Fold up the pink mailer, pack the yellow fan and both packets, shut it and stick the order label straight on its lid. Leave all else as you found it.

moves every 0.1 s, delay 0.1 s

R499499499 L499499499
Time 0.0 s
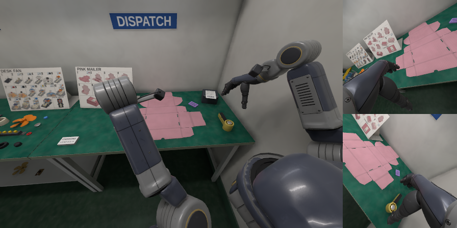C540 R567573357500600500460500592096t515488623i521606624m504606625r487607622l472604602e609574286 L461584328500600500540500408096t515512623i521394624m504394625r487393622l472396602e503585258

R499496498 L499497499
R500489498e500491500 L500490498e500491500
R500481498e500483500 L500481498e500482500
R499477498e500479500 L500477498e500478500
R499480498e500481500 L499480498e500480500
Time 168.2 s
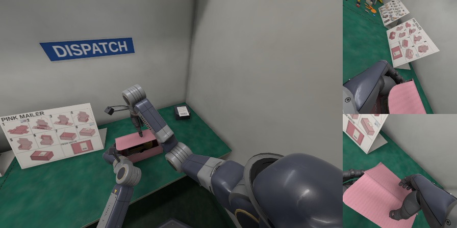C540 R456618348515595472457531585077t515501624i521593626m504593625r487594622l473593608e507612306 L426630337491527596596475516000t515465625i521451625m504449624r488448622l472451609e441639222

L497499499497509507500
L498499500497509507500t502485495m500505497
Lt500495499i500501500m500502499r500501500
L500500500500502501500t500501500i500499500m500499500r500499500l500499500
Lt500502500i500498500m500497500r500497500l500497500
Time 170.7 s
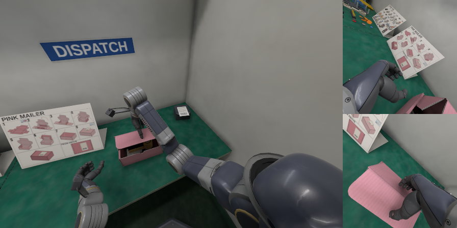C540 R456618348514595472457531585078t515500624i521593626m504593625r487594622l473593608e507612306 L411630311501531595599486504041t515481624i521425625m504425625r488425622l472423609e451633190

hold
hold
hold
R505499493501505500500m500499500r500499500l499502499e505504500 L498498500496504505500
R509499489503510501500t500505500i500497500m500496500r500496500l500498501e513507501 L496496502492509511500t500499500r500501500l500501500
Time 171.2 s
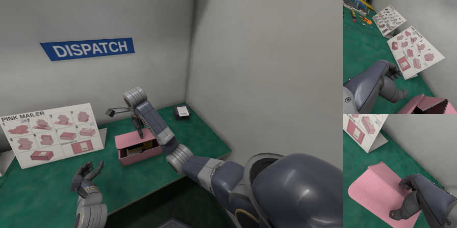C540 R456618347513595472460531586078t515500624i522594625m504593625r487594622l473592608e508612306 L410630311501534594599489502041t515481624i521425625m504425625r488425622l472423609e451634190

R508504490508508504500t500504500i499498500m500499500r500494500e518514496 L496494502490511513500i500501500m500501500
R506509493513503505500t500508500i499496500m500498500 L497494502490511513500i499500500m500499500
R504510494516501506500 L497494502490510512500t500495500i500502500m500501500l500501500
R503509494516500506500t500507500i500495500m500496500r500497500l500497500 L497494502490510512500t500499500m500501500r500501500l500501500
R502510494516500506500t500506500i500494500m500495500r500496500l500496500 L496495502490511513500t500497500i500502500m500501500
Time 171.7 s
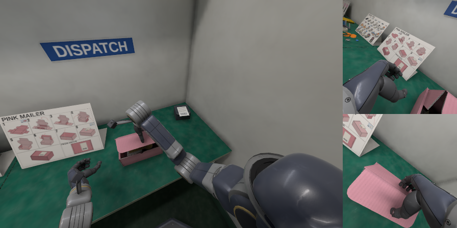C540 R458621344502600495464506593068t516509624i521591625m504592625r487588622l473589609e518623300 L408628312510552585598511482036t515478624i521427625m504426625r488426622l473424609e449635193

R502510495517500506500t500505500i500493500m500494500r500496500l499496500 L496495502490511513500t500501500m500502500r500502500l500501500
R502510495517500506500t500505500i500494500m500495500r500496500l499497500 L497495502490511513500
R502510495516500507500t500506500i500494500m500496500r500499500l500497500 L497495502490511513500m500499500l500501500
R502510496516500507500t500506500i500495500m500496500r500499500l500497500 L498496503490510513500t500496500i500502500m500499500l500501500
R502510497517500506500t500506500i500495500m500496500r500499500l500497500 L498496503490510512500t500501500i500499500r500501500l500501500
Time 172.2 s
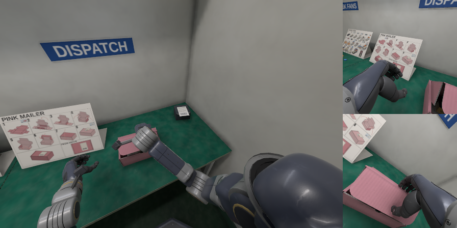C540 R458626343490596525466473590057t515514624i521585625m504586625r487584622l473583609e529634284 L406626313511569572587528459036t515478624i521428625m504426625r488427622l473425609e447637201

R502510497517500506500i500495500m500496500 L498496503490511512500t500496500i500502500m500502500l500501500
R502511497517500506500t500505500i500494500m500496500l500497500 L498496503491511513500t500501500i500501500m500503500l500501500
R502513496516500506500m500496500r500499500 L498496503491510513500t500497500m500500501l500501500
R503516494514500505500t500505500i500495500m500496500l500497500 L498496503490510513500t501493499i500504500m500501500r500501500l500501500
R503518492509499503500i500495500m500496500l500497500 L499496504490511513500t500499500i500501500l500501500
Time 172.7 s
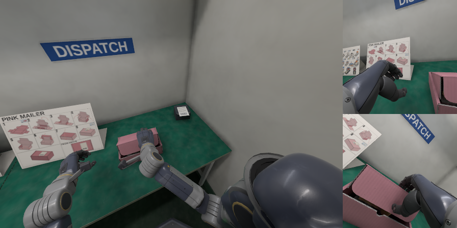C540 R459632342481583552471444578049t515518624i521581625m504582625r487583622l472579609e541639265 L404625315506583556569537438030t515474624i521430625m504428625r488428622l473426609e446639212

R503517492503499501500t500505499r500499500 L499497504490511512500m500501500l500502500
R503511494494500498500m500496499 L499497504490510512500t499504501m500502500l500501500
R502504496487501495500l500499500 L500497504490510513500t500502500m500499500r500501500l500501500
R502499496484500493500t500498501i500499500m500499500l500501500 L500497504490511513500t500501500m500502500
R502499495483500493500t500498501r500498500l500499500 L500497504490511512500t500498500i500502500m500503500r500502500l500502500
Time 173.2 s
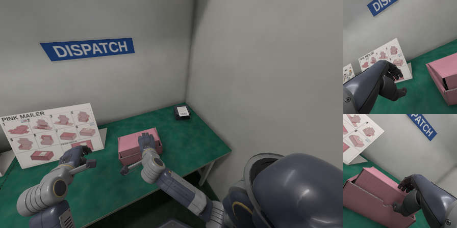C540 R460636339485590541468456584043t516522624i521580625m504580625r487582622l472577609e540639266 L403624317494592539545537419031t515476624i521431625m504429625r488430622l473428609e445639225

R502500496483500493500r500496500 L500497504491512509500t500495500m500501500
R501501497483500493500m500499500l500499500 L500497505492514507500t500497500i500503500m500503500r500503500l500503500
R501505499483500493500t500506499i500496500m500497499r500495500 L499497508492516504500t500497500m500501500r500503500l500503500
R500508500484500494500t500507499i500495500m500496499r500497500l500502500 L499498509492517501500t501493498i500504499m500504499r500505500l500505500
R500510499490500496500t500507498i500495499m500495499 L500498510492517500500t500499500i500501500m500502500
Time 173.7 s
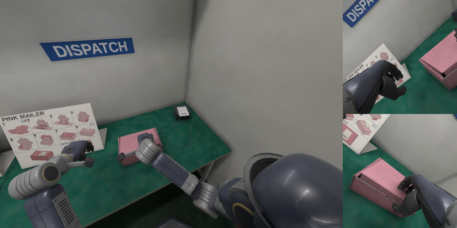C540 R461639337496599511465488593040t515524624i521579626m504580625r487576622l472577609e531635280 L403623320493596526516527405022t515470624i521434625m504433625r488434622l473432609e440636239

R502508498t500504499i500495499m500497500l500501500 L501498510492517501500t500496499i500502500m500501500r500504500l500504500
R505489500t500492501i500496500m500496501 L502498511493517501500t499501501m500502501
R510468503t499493501i500496500r500498500l500498500 L503499511493517500500t499498500i500504500m500504500r500504500l500504500
R522463510502500501500t500496501i500501500m501500500 L504500512492517500500t500498501i500504500m500505500
R535470516503500502500t500506500i500499500m500500499r500496500l500496500e508498509 L504501513492517501500t500497500i500504500m500505500r500505500l500505500
